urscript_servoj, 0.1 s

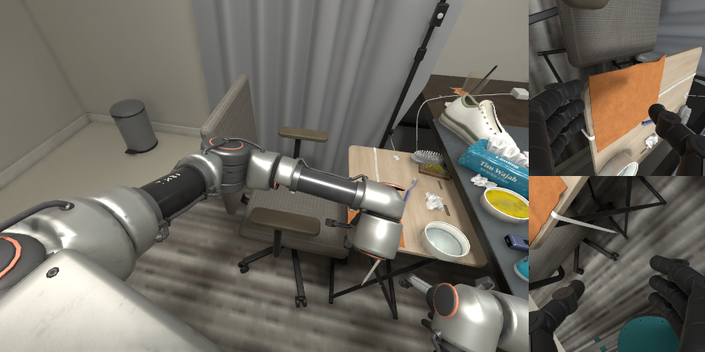R joints -1 -8 -11 129 0 -105 124, 474 -189 696, 39 21 -90, -34 -87 -35, 71, tips 0 -45 145, 23 43 146, 0 43 146, -23 43 146. L joints 70 9 -90 90 -151 87 92, 598 -14 717, 64 9 -76, 75 10 65, 70, tips 0 45 145, 23 -43 147, 0 -43 147, -23 -43 146. Torso joints 580. Base. Head 28 45. Camera 122 38 1313, 63 33 -71, 47 -88 0
servoj([-0.0119, -0.1450, -0.1924, 2.2472, 0.0015, -1.8284, 2.1611]) # right
rq_move(112) # right
set_thumb([0.000, -0.045, 0.145]) # right
set_index([0.023, 0.043, 0.146]) # right
set_middle([0.000, 0.043, 0.146]) # right
set_ring([-0.023, 0.043, 0.146]) # right
servoj([1.2139, 0.1651, -1.5752, 1.5739, -2.6294, 1.5135, 1.6002]) # left
rq_move(113) # left
set_thumb([0.000, 0.045, 0.145]) # left
set_index([0.023, -0.043, 0.147]) # left
set_middle([0.000, -0.043, 0.147]) # left
set_ring([-0.023, -0.043, 0.146]) # left
set_torso([0.580])
set_base([0.000, 0.000, 0.0000])
set_head([0.4889, 0.7837])

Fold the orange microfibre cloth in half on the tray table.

servoj([0.0356, -0.1555, -0.1936, 2.2037, 0.0088, -1.7547, 2.4701]) # right
rq_move(110) # right
set_thumb([0.000, -0.046, 0.145]) # right
set_index([0.023, 0.043, 0.147]) # right
set_middle([0.000, 0.043, 0.147]) # right
set_ring([-0.023, 0.043, 0.147]) # right
servoj([1.2138, 0.1653, -1.5748, 1.5730, -2.6281, 1.5127, 1.5992]) # left
rq_move(111) # left
set_index([0.023, -0.044, 0.147]) # left
set_middle([0.000, -0.044, 0.147]) # left
set_ring([-0.023, -0.044, 0.147]) # left
set_head([0.4870, 0.7841])
